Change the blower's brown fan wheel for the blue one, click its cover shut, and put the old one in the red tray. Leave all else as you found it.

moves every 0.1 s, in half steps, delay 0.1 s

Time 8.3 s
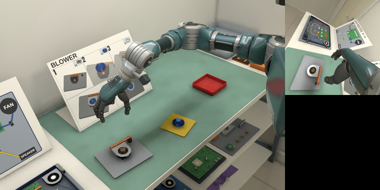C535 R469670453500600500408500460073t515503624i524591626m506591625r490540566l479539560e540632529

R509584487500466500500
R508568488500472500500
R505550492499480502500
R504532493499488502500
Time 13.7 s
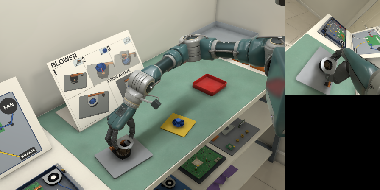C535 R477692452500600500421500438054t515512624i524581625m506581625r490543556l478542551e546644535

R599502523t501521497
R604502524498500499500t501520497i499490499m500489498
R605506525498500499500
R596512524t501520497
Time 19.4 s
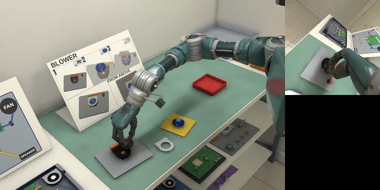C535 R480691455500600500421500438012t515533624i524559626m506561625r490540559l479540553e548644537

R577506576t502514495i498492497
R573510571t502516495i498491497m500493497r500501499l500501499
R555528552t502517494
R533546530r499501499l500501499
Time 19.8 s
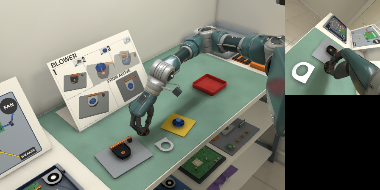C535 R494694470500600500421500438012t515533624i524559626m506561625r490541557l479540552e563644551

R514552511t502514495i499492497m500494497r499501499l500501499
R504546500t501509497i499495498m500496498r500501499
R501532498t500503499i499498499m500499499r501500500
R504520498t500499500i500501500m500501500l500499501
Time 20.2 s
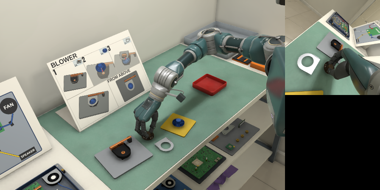C535 R496703472501600500421500438013t515533624i524560625m506561625r490542556l478541551e566648551

Rt500499500i500501500m500501500r500499501
Rt500498500i500502500m500502500
R501502498t500498500i500503500m500502500
Rt500494500i500508500m500506500r500500501l501500501
Rt501493500i500509500r500500503
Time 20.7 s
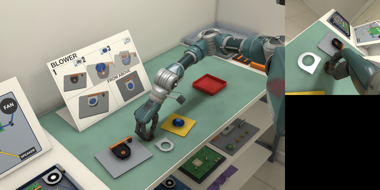C535 R496704472500600500421500438016t515531624i524562625m506564625r490541557l478540552e566648551

R502490497t501492500i499509500m500503500r500499503l501499505
R502470497t501493501r500499507
R511448502502502501500t500499500i500501500l500499503
R529434514500508500500t500502500i500497500l500500502
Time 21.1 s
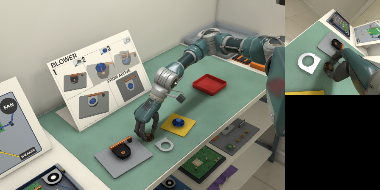C535 R496700472500600500421500438032t515523624i523571625m506568625r491540563l479539556e566646552

R557442527500514500500l500500502
R583466541500518500500r499500501
R595488549500522500500l500500502
R595496549500524500500r500500501
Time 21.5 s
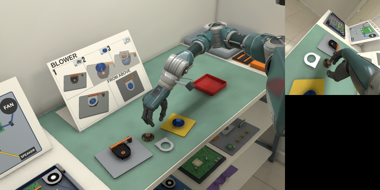C535 R509691479500600500415500447027t516525624i523568625m506568625r490540565l479539558e580641561

R581498540500520500500
R564498529501514498500
R543498518501510498500
R526498512501506498500
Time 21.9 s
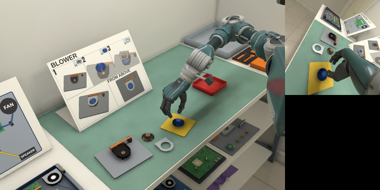C535 R524690487499600500409499458027t516525624i523568625m506568625r490540566l478539560e593639565

R513500506
R506500502
R504500498500500500500
hold
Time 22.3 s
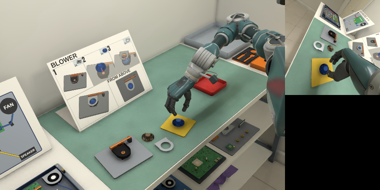C535 R527690489500600500408500461027t516525624i523568625m506568625r490540566l478539560e597637566

hold
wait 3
R501520498
R501540498500502500500
R501548498
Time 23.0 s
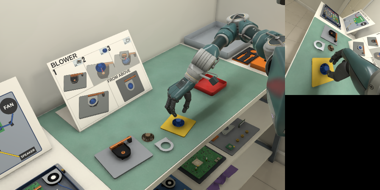C535 R527694489500600500408500461027t516525624i523568625m506568625r490540566l478539560e597639566

R501542498t499501500i501498500m500498500
R504532498t499504500i501496500m500496500
R504520498i500495500
Rt500504500i500495500m500496500
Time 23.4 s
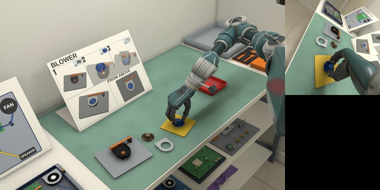C535 R527701489500600500408500462022t515528624i524565625m506565625r490540566l478539560e597641565

Rt500504500i500495500m500496500
Ri500495500m500496500
Rt500504500i500495500m500501500
R501504498t500505500i499500500
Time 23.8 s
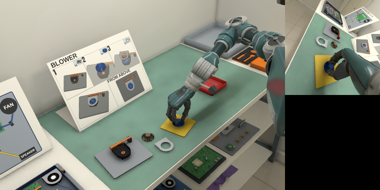C535 R527701489500600500408500462016t515530624i524561626m506563625r490540566l478539560e597641565

hold
R503502499t500505500
R500484500t501503499i500496499m500499500
R497462498t501508498i499492498m500495499r500500498l501500498e499480502
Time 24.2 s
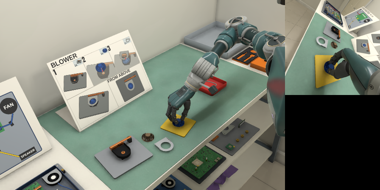C535 R527700489500600500408500462015t514533625i524562626m506565625r490540566l478539560e597641565

R487438487500498500500t502514495i499489497m500492497r500500497
R472430473500496500500t501511497i499492498m500495498l501500497
R445452453500492500500t501512496m500495498r500500497
R421482438500488500500r500500497l500500498
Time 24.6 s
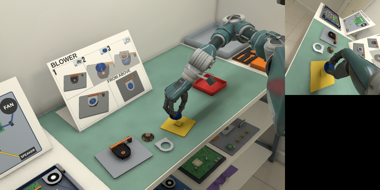C535 R521688484500600500409500459012t514534624i524559626m506562625r490540563l479539557e588639564

R411500431500486500500t502512496l500500498
R411502431500488500500t502513496i498492497r500500497l500500498
R414502431501488503500t502515495m500494498l500501498
R412502430501488503500t502516494i498491496m500493497r500500497l500501498
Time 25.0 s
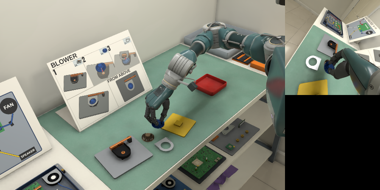C535 R504688472501600500413501452012t514534624i524559626m506562625r491540560l479539555e570642556

R412502430499488502500i498491497l500501498
R411502431499488502500r500501498l500501498
R416502434501488503500t502516495
R424502440501488503500
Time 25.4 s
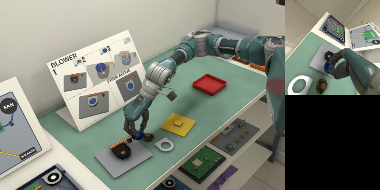C535 R483689455501600500418501443011t515534624i524559626m507562625r491541557l478541552e549644538

R440504452499490502500r499501499l500501499
R458506469
R479508484501498503500
R494510494r500502499
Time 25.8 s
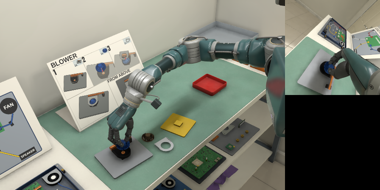C535 R473691448500600500421500439011t515534624i524559626m507562625r490541556l478542551e542645529

hold
R503504499
hold
hold
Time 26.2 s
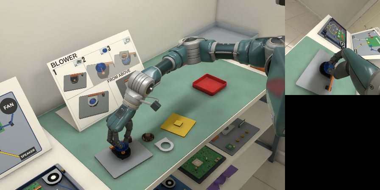C535 R473692448500600500421500439011t515534624i524559626m507562625r490543556l478542551e542646529

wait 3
R504512498
R505526496
R505526496
R503516495
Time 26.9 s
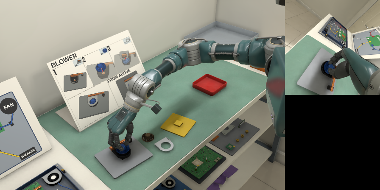C535 R474696448500600500421500439011t515534624i524559626m507562625r490543556l478542551e543647529

R502512497500500500500
R502512497
R501512498
R501510498
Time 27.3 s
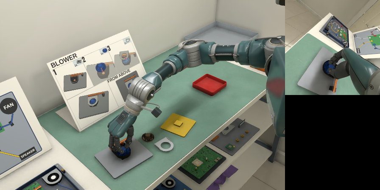C535 R474698448500600500421500439011t515534624i524559626m507562625r490543556l478542551e543649529

hold
hold
Rt501508498i499495499m500496499
Rt500499500i500499500m500499500
Ri500501500m500501500
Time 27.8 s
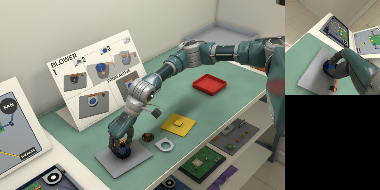C535 R474699448500600500421500439012t514534624i524559626m507562625r490543556l478542551e543649529

Rt500499500i500502500m500502500
Rt500499500i500503500m500503500
Rt500498500i500503500
Ri500503500
Rm500499500
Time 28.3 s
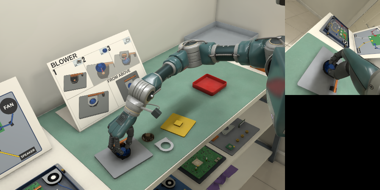C535 R474699448500600500421500439017t514531624i524562625m507566625r490543556l478542551e543649529

R504492498t501494500i500508500m500502500r500499502l500499501
R504472498t501493500i500509500r500498504l500498504
R521462504t501493500m500504500r500499503l500499503
R555470518t500492500i500508500m500509500r500497504l501499505
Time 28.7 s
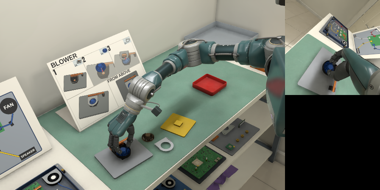C535 R475695448500600500421500439029t515525624i524570625m507568625r490541559l478540554e543647530

R583486529t500488500i500510500m500513500r500499505l501499504
R599498535t500484500i500514500m500517500l500500503
R601504536t500482500i500516500m500517500r500501503l500500502
R597506534499500497500r500500502l500500502
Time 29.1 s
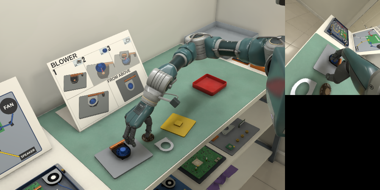C535 R494693456499600500421499439061t515509624i524585626m507586625r490540564l478540558e554647543

R584508528t500493500r500500502
R565506520
R545504512l501499501
R526502507
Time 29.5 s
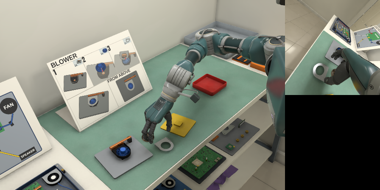C535 R508694461500600499421500439074t515502624i524591625m507591625r490540566l478539559e564647550

R514500504
R507500500
hold
hold
hold
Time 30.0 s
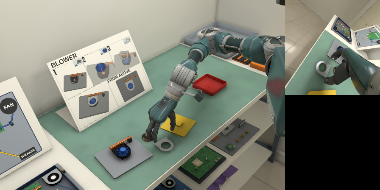C535 R510694462501600500421500439074t515502624i524591625m507591625r490540566l479539560e565647551

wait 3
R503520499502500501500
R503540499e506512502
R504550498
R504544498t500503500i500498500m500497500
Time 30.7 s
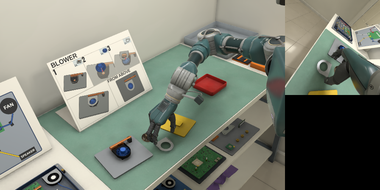C535 R510700462500600500421500439074t515502624i524591625m507591625r490540566l479539560e565649551

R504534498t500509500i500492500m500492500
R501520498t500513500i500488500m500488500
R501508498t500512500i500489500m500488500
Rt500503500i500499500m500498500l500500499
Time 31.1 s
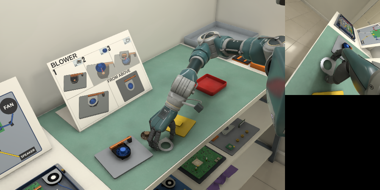C535 R510706462500600500421500439058t515509624i524582626m507583625r490540566l479539560e566651551

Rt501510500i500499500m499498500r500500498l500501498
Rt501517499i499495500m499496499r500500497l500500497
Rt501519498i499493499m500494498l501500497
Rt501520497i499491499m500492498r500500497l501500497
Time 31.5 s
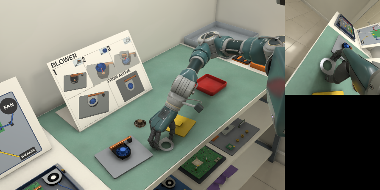C535 R510706462500600500421500439056t515511625i524582626m506582625r490540564l479539558e566651551

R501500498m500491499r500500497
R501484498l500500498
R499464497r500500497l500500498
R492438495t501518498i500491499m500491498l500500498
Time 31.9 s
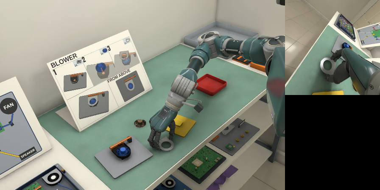C535 R510704462500600500421501439054t515512624i523581625m506581625r490540561l479539555e566650551

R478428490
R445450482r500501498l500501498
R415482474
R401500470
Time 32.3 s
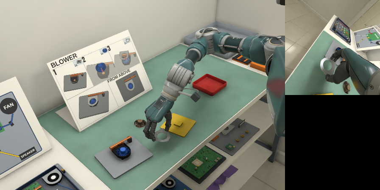C535 R502693460500600500421500439054t515512624i524581625m507581625r491540558l479540553e558646546

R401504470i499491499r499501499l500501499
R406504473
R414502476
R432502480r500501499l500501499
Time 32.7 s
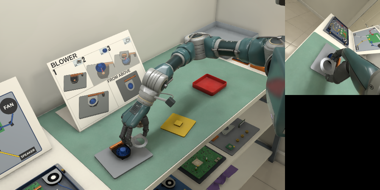C535 R481694454501600500421501439054t515512624i524581625m507581625r490541557l478541551e546646535

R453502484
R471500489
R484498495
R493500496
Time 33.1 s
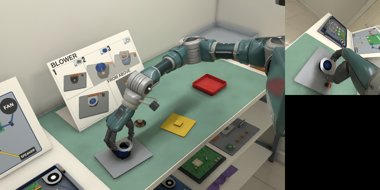C535 R472694451501600500421501439054t515512624i524581625m507581625r490542556l478542551e543646530

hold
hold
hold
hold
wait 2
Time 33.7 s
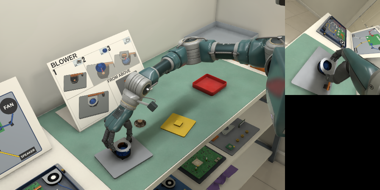C535 R471694451500600500421500439054t515512624i524581625m507581625r490542556l478542551e543646529

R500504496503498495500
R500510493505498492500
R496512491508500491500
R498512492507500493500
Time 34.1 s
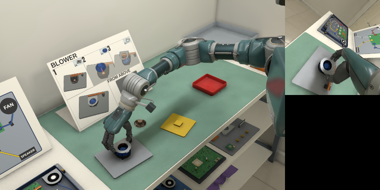C535 R471696450505600503421506438054t515512624i524581625m507581625r490542556l478542551e541645527

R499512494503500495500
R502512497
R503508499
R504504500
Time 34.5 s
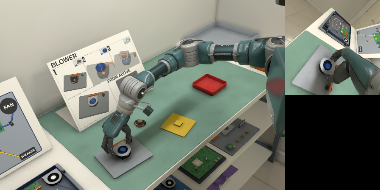C535 R471698450507600505422509438054t515512624i524581625m507581625r490542556l478542551e540646525

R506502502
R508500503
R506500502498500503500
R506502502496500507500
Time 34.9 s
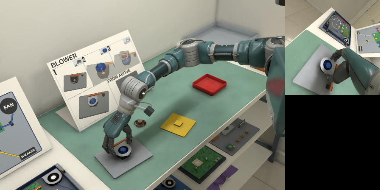C535 R471699450506600504422508438054t515512624i524582625m507582625r490542556l478542551e541646526

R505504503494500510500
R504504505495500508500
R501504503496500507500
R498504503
